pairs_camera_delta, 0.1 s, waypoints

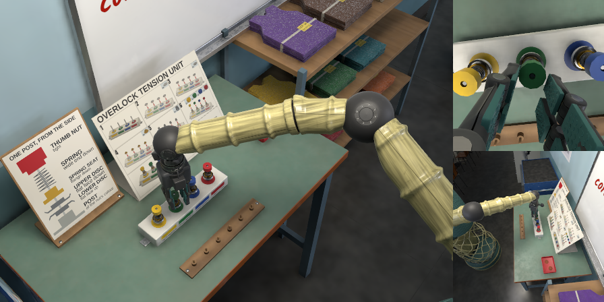R -140 132 1465, 1 66 75, 91 -32 27, 30. Camera 1291, -1 -67 -75

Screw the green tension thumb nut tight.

position x=-9 y=-14 z=+13 rotation rx=-0.1 ry=+0.3 rz=+0.1 grip=-30
